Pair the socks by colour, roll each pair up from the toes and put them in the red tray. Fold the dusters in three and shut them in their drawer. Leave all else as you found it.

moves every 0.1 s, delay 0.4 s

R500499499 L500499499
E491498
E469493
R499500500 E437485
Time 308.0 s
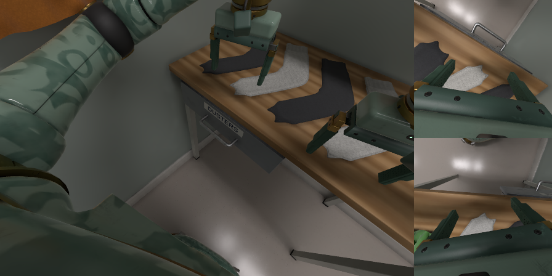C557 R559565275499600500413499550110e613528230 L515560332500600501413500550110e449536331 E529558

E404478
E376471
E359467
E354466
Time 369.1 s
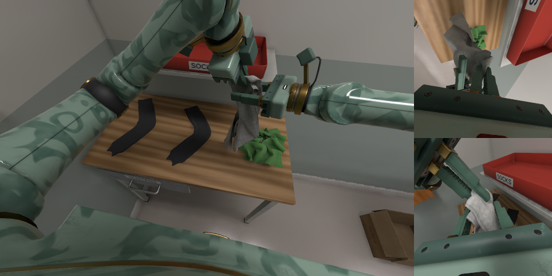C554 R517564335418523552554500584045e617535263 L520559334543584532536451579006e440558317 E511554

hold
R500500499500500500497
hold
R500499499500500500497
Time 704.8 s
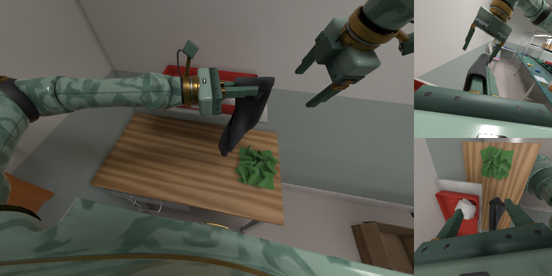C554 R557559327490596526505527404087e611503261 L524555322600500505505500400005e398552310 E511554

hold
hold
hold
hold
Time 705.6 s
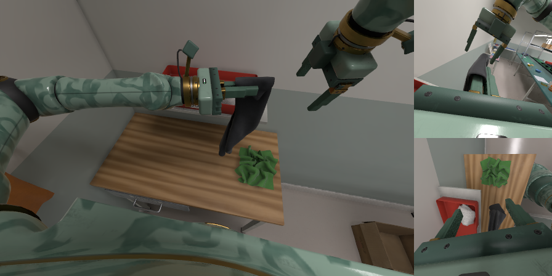C554 R557559325499596526504526404090e609501262 L524555322600500505505500400005e398552309 E511554

hold
hold
hold
hold
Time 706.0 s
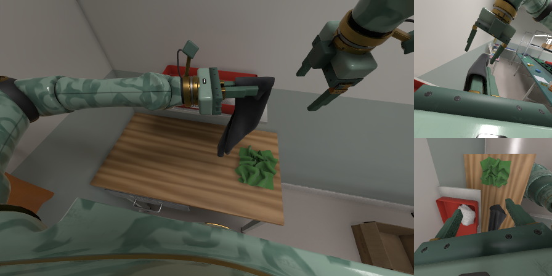C554 R557559325499597526504526404090e609501262 L524555322600500505505500400005e398552309 E511554

hold
hold
hold
hold
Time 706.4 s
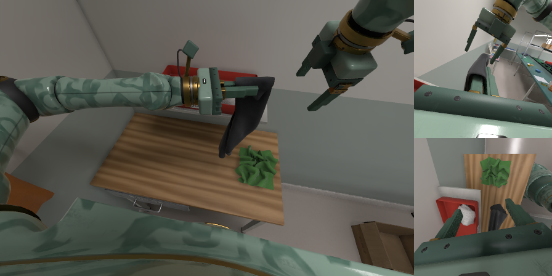C554 R557559325499597526504526404090e609501262 L524555322600500505505500400005e398552309 E511554

hold
hold
hold
hold
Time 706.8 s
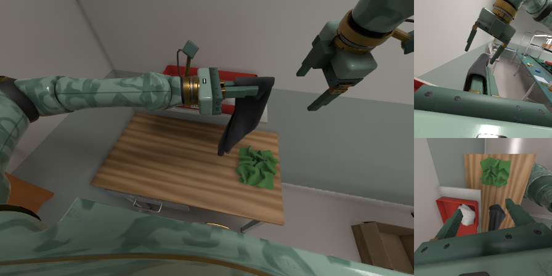C554 R557559325499597526504526404090e609501262 L524555322600500505505500400005e398552309 E511554

hold
hold
hold
L500500499
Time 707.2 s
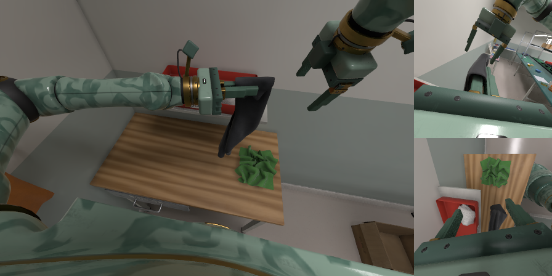C554 R557559325499597526504526404090e609501262 L524555322600500505505500400005e398552309 E511554

L500501498501501501500
L500501498502501501500
L500500499507501501500
L500500499513500501500
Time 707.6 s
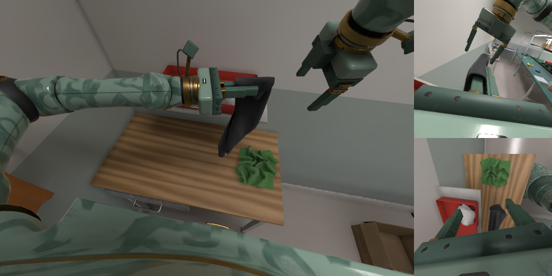C554 R557559325499597526504526404090e609501262 L524555322600500505505500400005e398552309 E511554

L500500499521500501500
L500499500527500501500
L500500500534501501500
L500499499539501502500e500507498
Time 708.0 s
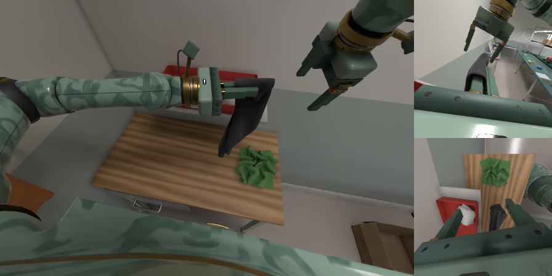C554 R557559325499597526504526404090e609501262 L525555322600501504504510401005e398552310 E511554

L499500499542500502500e500507498
L500499499544500502500e500510497
L500500499544500502500e501514496
L500499500544501502500e502514496
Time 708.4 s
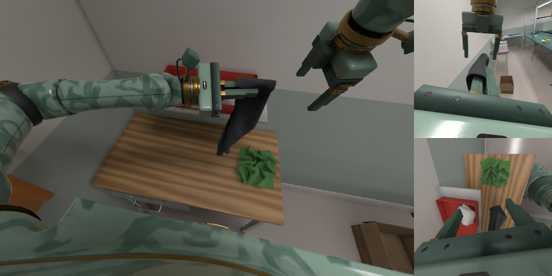C554 R557560325499597526504526404090e609501262 L525555322600501503502554416005e398555309 E511554

L500499500543501502500
L500499499544500502500
L500499499544500502500e501506498
L500500499543501502500
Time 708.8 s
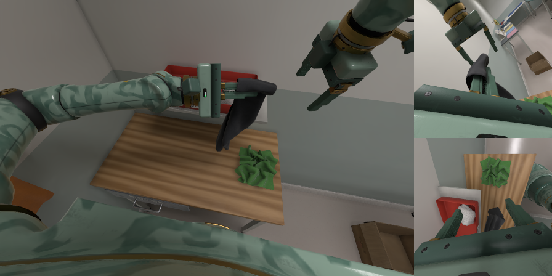C554 R557559325499597526504526404090e609501262 L524555322600501504500594466005e398560307 E511554

L500500499543501502500
L500500500544500502500
L500499500545500502500
L500499499544500502500e501505498
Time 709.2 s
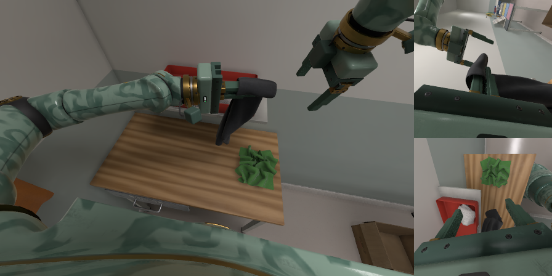C554 R557559325499597526504526404090e609501262 L524555322600501504498596528005e399562307 E511554

L500499499544501502500
L499500500544501502500
L499500500544500502500
L500500500544500502500
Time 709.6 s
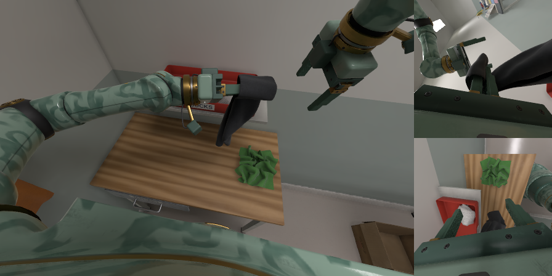C554 R557559325499597526504526404090e609501262 L525555322600501504496559580005e399564306 E511554

L500499500544500502500
L500499500544500502500
L500500499544500502500
L500500499544500502500
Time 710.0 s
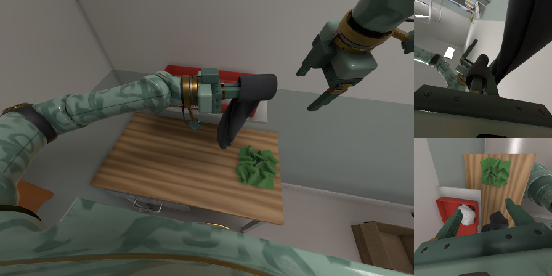C554 R557559325499597526504526404090e609501262 L524555322600501504496499600005e400566305 E511554

L500500500543500502500
L500499500542501502500
L500499500537501502500
L500500499531500502500
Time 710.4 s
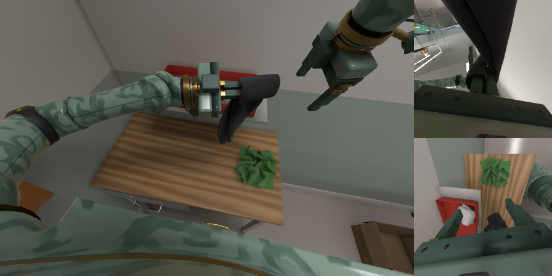C554 R557559325499597526504526404090e609501262 L524555322600501504497439580005e400567305 E511554

L500500499524500501500
L499499499518500501500
L499500500510500500500
hold
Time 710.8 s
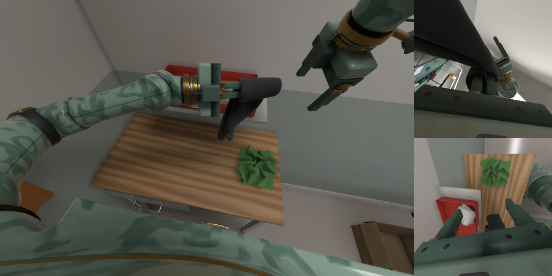C554 R557559325499597526504526404090e609501262 L525555322600501503500407537005e400568305 E511554

hold
hold
hold
hold
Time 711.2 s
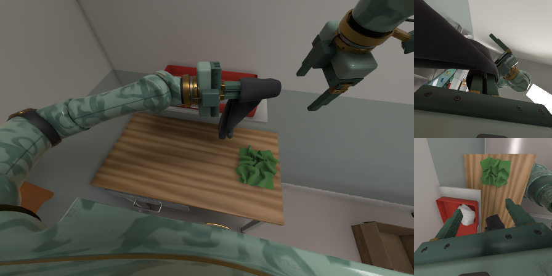C554 R557559325499597526504526404090e609501262 L524555322600501503500402520005e400569304 E511554

hold
hold
hold
hold
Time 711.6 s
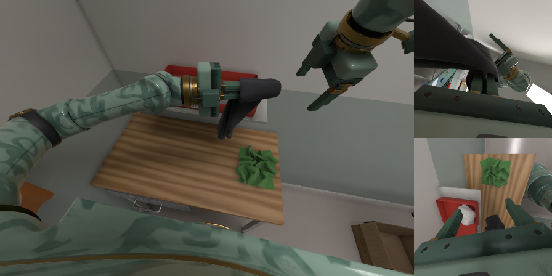C554 R557559325499597526504526404090e609501262 L524555322600501503500402521005e400569304 E511554

hold
hold
hold
hold
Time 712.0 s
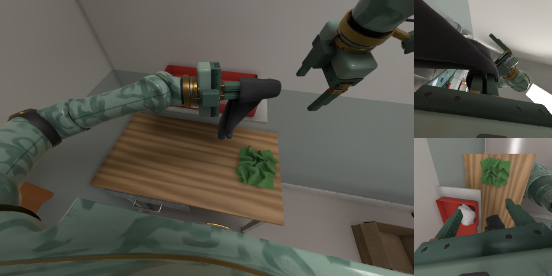C554 R557559325499597526504526404090e609501262 L524555322600501503500402521005e400569304 E511554

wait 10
L502500499501500501500
L504501499505500502500e502492505
L508503498509501503500e504485510
L510506499514502505500e505479513
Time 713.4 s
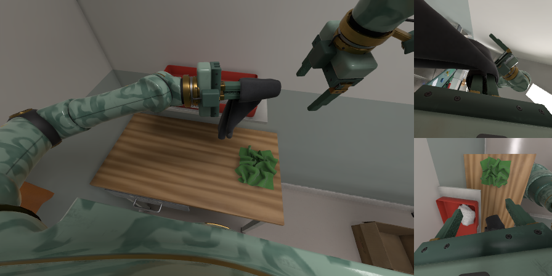C554 R557559325499597526504526404090e609501262 L524555322600501503500402521005e400569304 E511554

L511509500518502507500e507471516
L510510501521502509500e507462517
L507512504524503510500e506459515
L502513508525503510500e505457512
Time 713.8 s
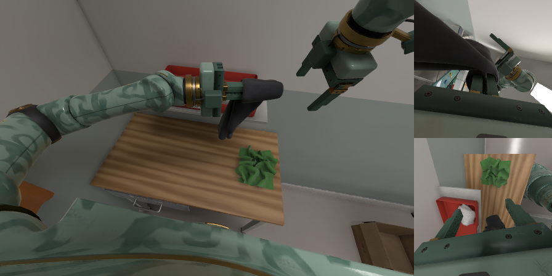C554 R557559325499597526504526404090e609501262 L527556321600504503503401512005e402563308 E511554

L498514511525503510500
L494512513523503510500
L491509514520503510500
L490507513516502508500
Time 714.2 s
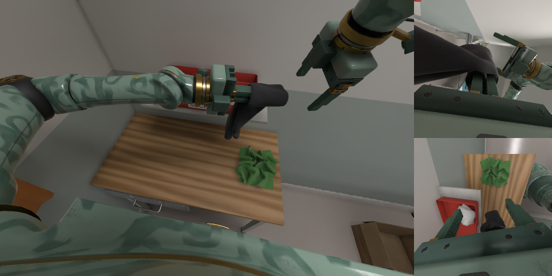C554 R557559325499597526504526404090e609501262 L530561323599515502515403479005e405547314 E511554

L492504510511501506500
L496502505506501503500
hold
L500500499
